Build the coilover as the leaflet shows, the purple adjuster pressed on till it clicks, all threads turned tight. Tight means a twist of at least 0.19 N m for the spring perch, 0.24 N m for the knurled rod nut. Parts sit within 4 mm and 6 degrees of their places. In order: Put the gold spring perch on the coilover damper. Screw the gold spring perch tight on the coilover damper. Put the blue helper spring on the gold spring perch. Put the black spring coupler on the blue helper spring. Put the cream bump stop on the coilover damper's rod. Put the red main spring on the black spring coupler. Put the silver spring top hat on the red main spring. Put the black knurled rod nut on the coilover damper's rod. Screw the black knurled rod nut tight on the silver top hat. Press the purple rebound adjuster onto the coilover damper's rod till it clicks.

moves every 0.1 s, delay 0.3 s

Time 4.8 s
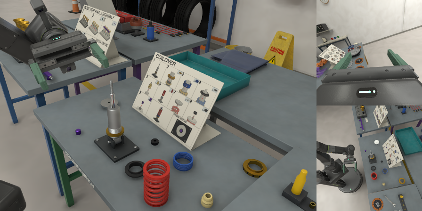C532 R461554363551511414414517451110e381488368

hold
R499500500 B505500500
B518499500
B534499500
B544499500
B546499500
B538499500
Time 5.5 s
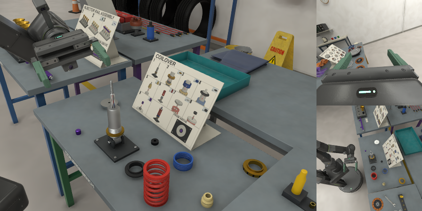C532 R462554367551511414414517451110e382488371

B524499500
hold
hold
hold
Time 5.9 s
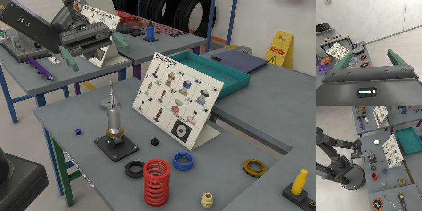C532 R470554386551510414414517451110e389488389

hold
hold
hold
hold
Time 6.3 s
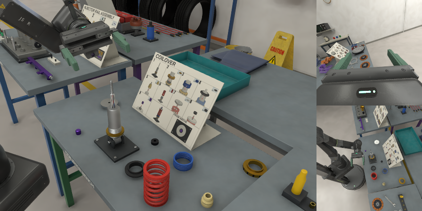C532 R470554385551511414414517452110e390488390

R518517506501496502500
R538535513501492504500
R546542517501491505500
R545542517502491505500
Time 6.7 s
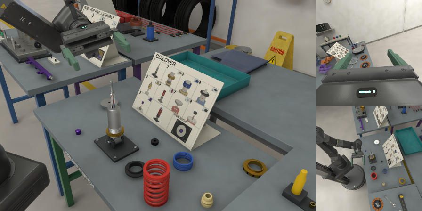C532 R470554385551511414414517451110e390488391

R544542516502491505500
R544542515502490505500
R544542516502490506500
R543541516502490506500
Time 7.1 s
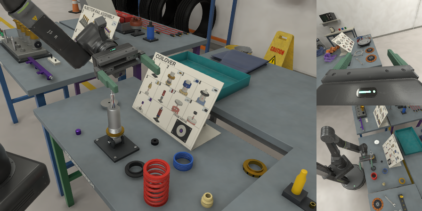C532 R488571392559516421420512442110e406493402

R544541516502490505500
R544541516502490505500
R543542517502490505500
R543541517502489505500
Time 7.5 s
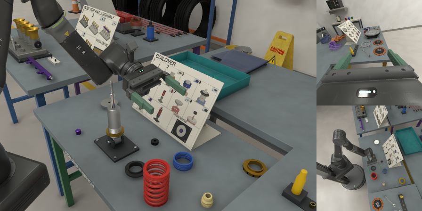C532 R510591399569524432428507430110e425501410

R543541516502489505500
R543541516502490505500
R543541517502490505500
R543541516502490505500
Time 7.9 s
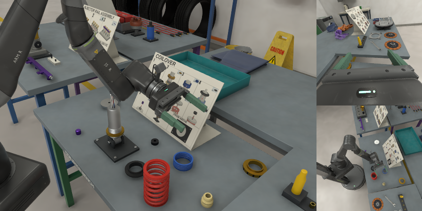C532 R530610406576531443439504421110e442513414

R542540516502490505500
R542540516501490505500
R543541517502490505500
R543541517502490505500
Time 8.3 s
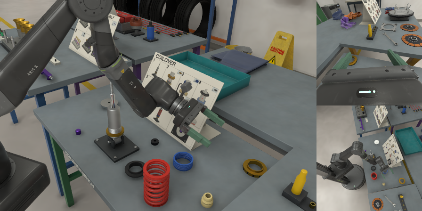C532 R549629413580539454450501413110e457528415

R542540517502489505500
R540538515502490505500
R533531512501492504500
R523522509501494502500
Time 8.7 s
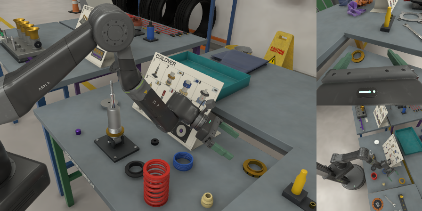C532 R568647420582546467463500407110e469546415

R512510505501497501500
R503502502
hold
hold
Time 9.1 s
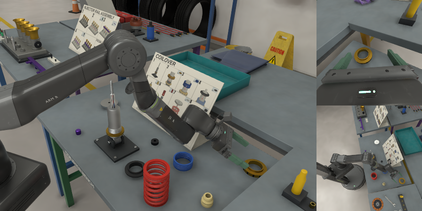C532 R581659425582551475472500404110e477562414

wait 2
R499498499
R498497499
hold
R499498499
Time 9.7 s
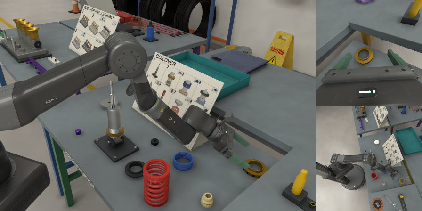C532 R582660426582552476472500404110e477563414

hold
hold
R510515513500504499500
R518528524500508498500
R511524519499506499500
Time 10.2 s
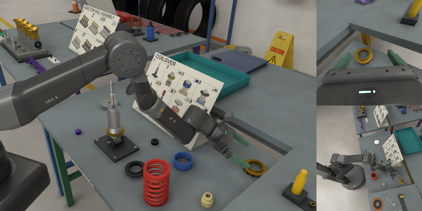C532 R582660425582552476472500404110e477562414

R502506506
hold
R499499499
R501501499
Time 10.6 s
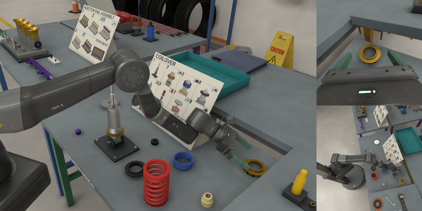C532 R587668432581550469465500406110e478577421

R506507497
R512513494
R515516494
R513515495
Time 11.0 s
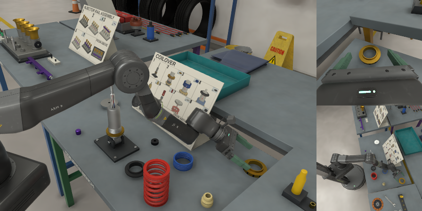C532 R587668432581550470465500406110e478578422

R509513496
R505510497
R501505498
hold
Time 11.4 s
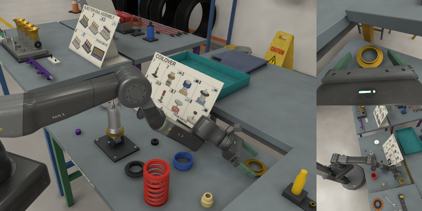C532 R594676429581550470465499406110e480589420

R499498499
hold
R499499499500501500460
R499499500500501500460
R499498500501500500460
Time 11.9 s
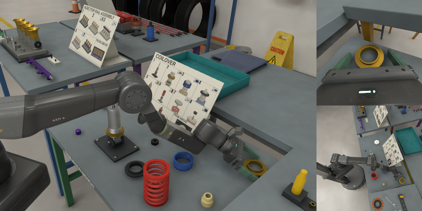C532 R595678429581550470465500406110e480594420

hold
R499499499500500499460
R499499500500500499460
R499499499500500500490
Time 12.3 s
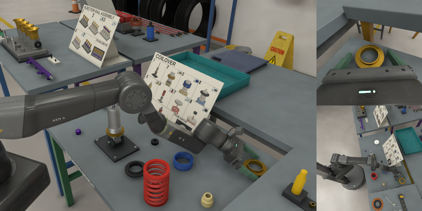C532 R595678429581550469464500407096e480594420

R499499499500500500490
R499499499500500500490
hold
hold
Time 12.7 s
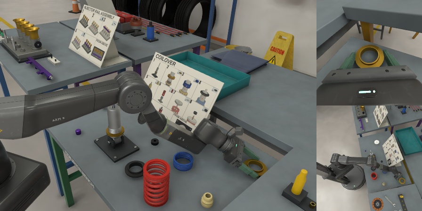C532 R595678429581550469465500407084e480594420

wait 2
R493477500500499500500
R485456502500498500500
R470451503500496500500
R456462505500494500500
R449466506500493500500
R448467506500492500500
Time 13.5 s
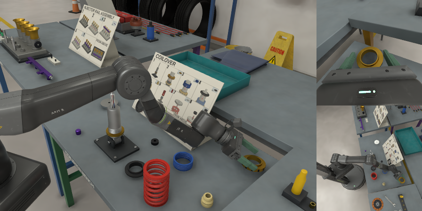C532 R592669429582550471466500406085e480582419

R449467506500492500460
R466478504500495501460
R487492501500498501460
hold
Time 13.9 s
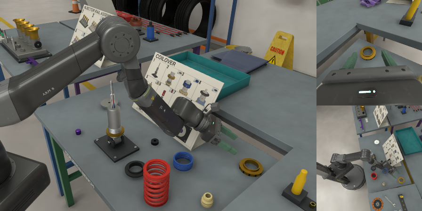C532 R569652432585549480478500403074e473554417

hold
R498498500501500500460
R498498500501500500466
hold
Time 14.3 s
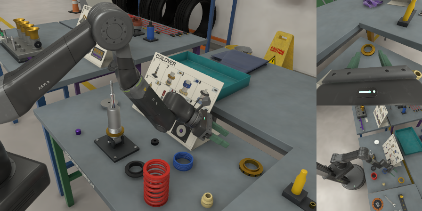C532 R563649433585550483481500402044e469545415

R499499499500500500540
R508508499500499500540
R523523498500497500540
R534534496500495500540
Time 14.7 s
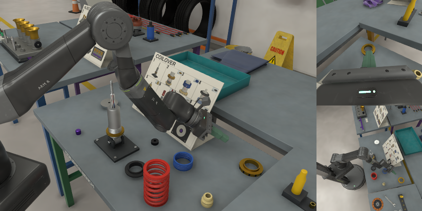C532 R563649433585550483481500402000e469545415

R536535496500495499540
R530529497500496499540
R521521498500496500540
R513512498500497500540
